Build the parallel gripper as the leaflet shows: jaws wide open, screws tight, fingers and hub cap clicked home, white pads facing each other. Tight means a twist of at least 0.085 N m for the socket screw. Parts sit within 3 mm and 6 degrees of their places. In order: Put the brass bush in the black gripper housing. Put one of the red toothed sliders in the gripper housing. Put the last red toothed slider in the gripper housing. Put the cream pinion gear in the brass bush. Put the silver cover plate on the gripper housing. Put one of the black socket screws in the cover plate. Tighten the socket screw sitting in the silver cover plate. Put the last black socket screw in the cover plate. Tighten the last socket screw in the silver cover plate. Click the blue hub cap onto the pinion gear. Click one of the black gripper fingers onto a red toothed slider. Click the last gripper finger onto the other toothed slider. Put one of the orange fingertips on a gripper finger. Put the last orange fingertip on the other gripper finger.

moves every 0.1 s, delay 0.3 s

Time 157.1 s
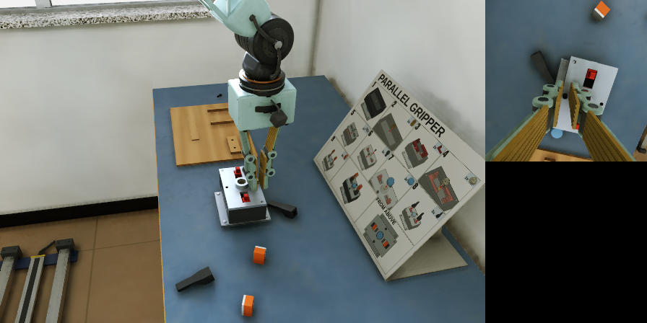C537 R507656438500600500410500457013e428493399

R502500503500461500500
R502500504500461500500
R502500504500460499500
R501501504500460500500
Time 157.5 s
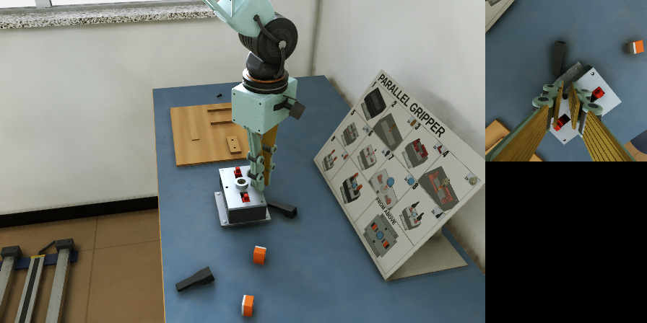C537 R508656438500600500451500413013e428494399

R499500504500460500500
R499500505500460500500
R499500504500459500500
R499501504500459500500
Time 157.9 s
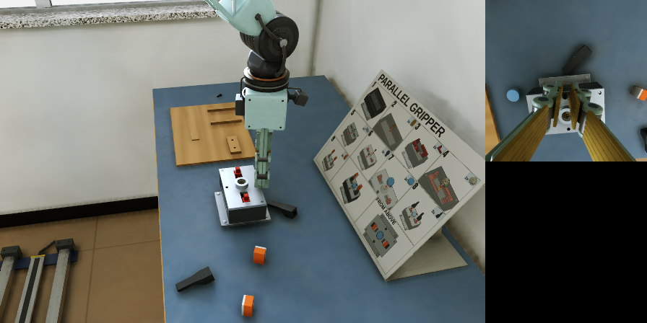C537 R509656440500600500511500401013e429495400

R497500504500460500500
R496500503500460500500
R497500502500460500500
R497500502500460500500
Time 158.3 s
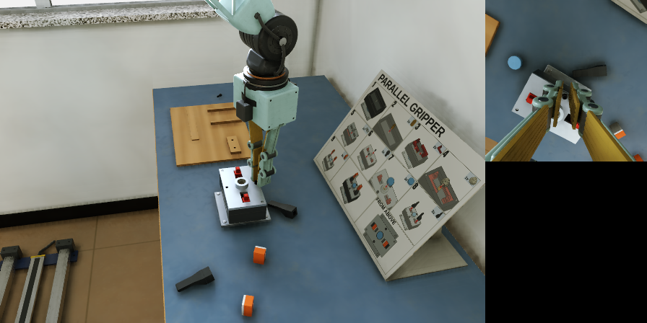C537 R508656442500600500568500426013e428495401

R496500502500461500500
R496500501500462500500
R496500500500462500487
R497499499501473500500
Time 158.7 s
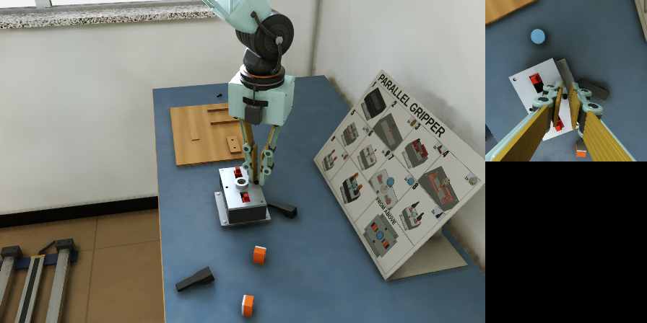C537 R506656443500600500598500480013e427494402

hold
R500500500500499500500
hold
hold
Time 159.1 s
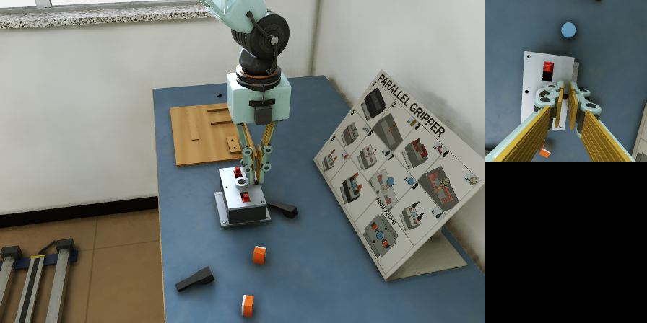C537 R505656443500600501598499519008e426493402

R502500500500517501500
R504500500500534500500
R504500499500539500500
R504500498500539499500
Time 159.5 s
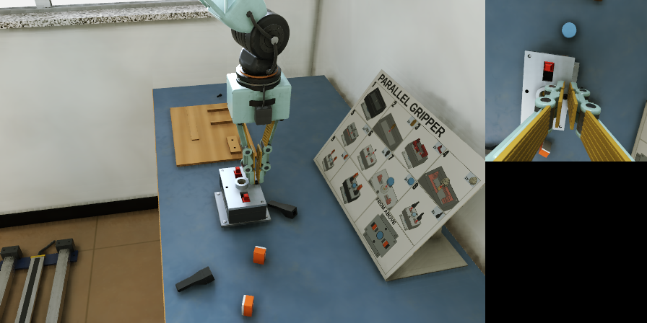C537 R506656443500600500600500508007e427494402

R503500498500539499500
R503500497499539499500
R503500497499540499500
R502500496499541500500
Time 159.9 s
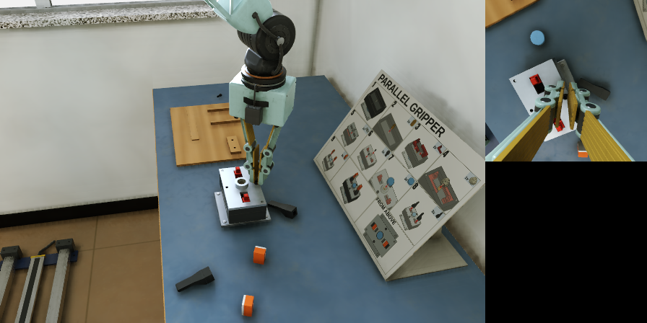C537 R507656443499600501586501449007e428495401

R502500496500540500500
R501500496500540500500
R500500496499541500500
R500500496499541500500
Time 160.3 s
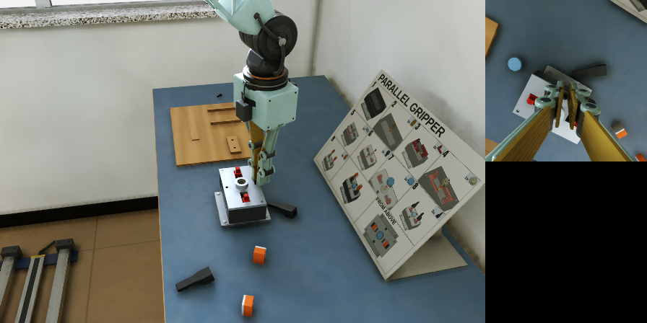C537 R509656441500600501540501408007e428495400

R499500496499540500500
R499500496500540501500
R498500496500539501500
R498500497499539501500
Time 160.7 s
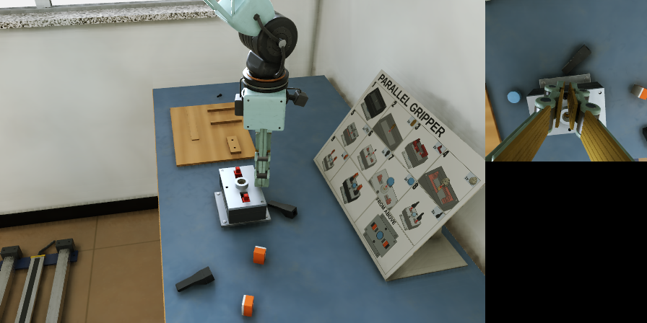C537 R509656439501600501478501403007e428494400

R497500497499539500500
R497500498500538501500
R496500499500538501500
R496500499500538501510
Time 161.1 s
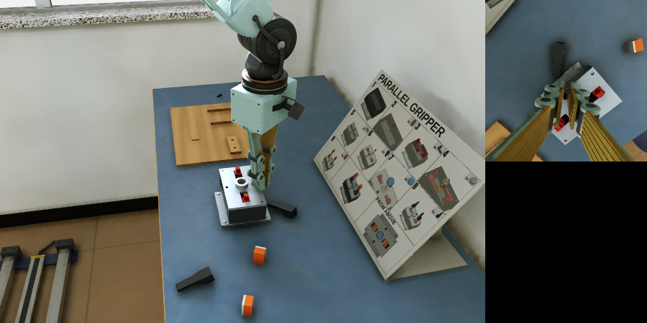C537 R508656438501600500425500433007e428493399

R497500500500527500505
R499500500500511501500
hold
hold
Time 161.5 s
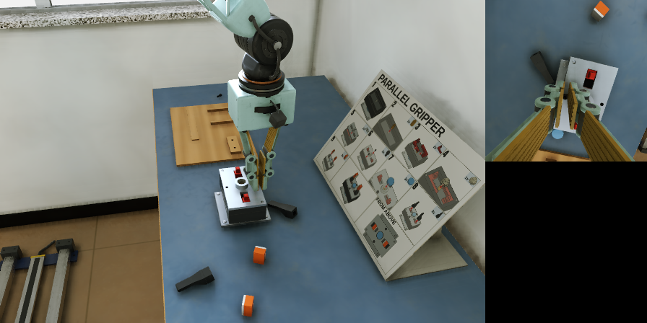C537 R506656437501600500402501480010e427492398

R500500500
R500500500500499500500
R501500500500488500500
R503500501500472500500
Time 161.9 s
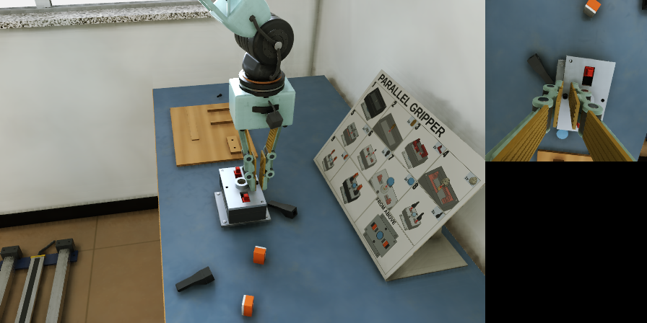C537 R506656437500600500402500482013e427493399

R504500502500463500500
R503500502500461500500
R503500502500461500500
R503500503500461500500
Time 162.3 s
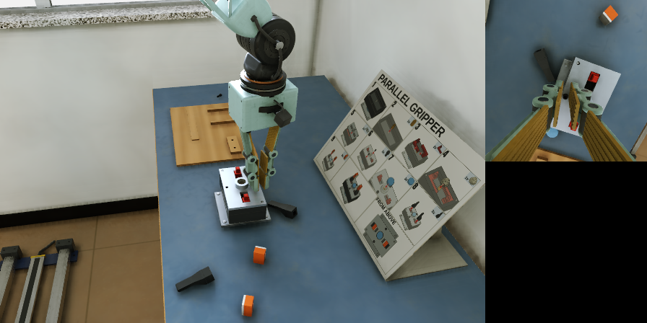C537 R507656438500600500415500448013e428494399

R502500504500461500500
R501500504500460499500
R501501504500460499500
R500500504500460500500
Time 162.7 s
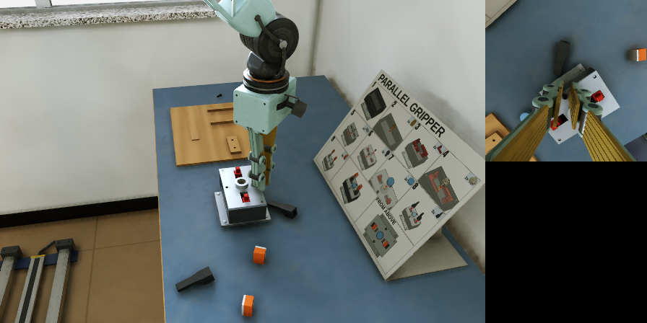C537 R509656439500600500460500408013e429494400

R500500505500459500500
R499500504500459500500
R498500504500460500500
R498501504500460500500
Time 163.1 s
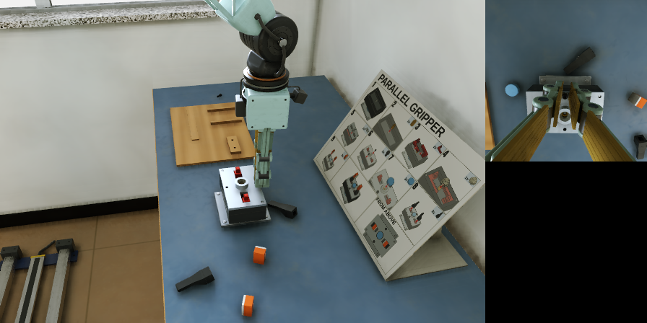C537 R509656441500600500522500402013e428495401

R497500503500460500500
R497500503500460500500
R496500502500460500500
R496500502500461500500
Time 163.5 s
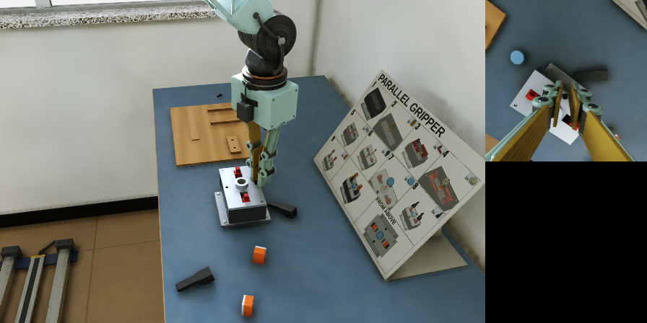C537 R508657442500600500575500434013e428495402

R496500501500461500500
R496500500500461500500
R497500500500469500487
R499499500500485500500
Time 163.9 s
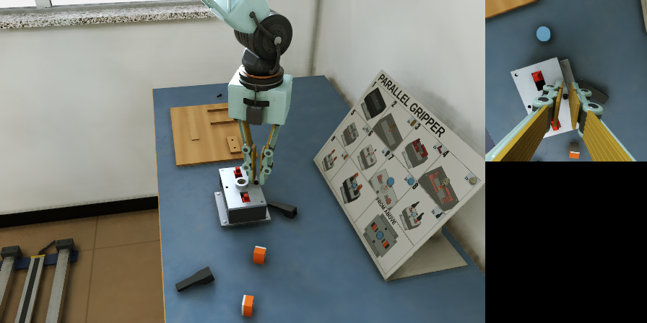C537 R506656443500600500600500490013e427494402

hold
R500500499
hold
hold
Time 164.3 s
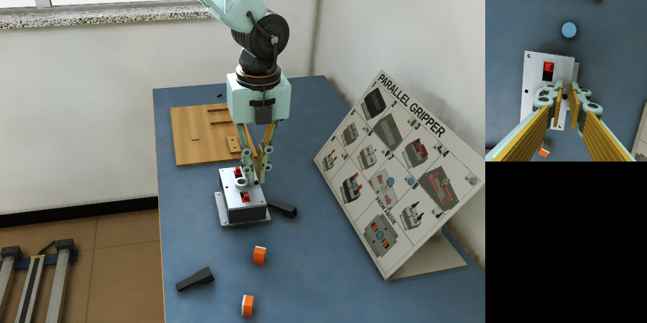C537 R505656443500600500598500519009e426494402

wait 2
R502500500500515500500
R503500500500531500500
R504500499500536500500
R504500499500536499500
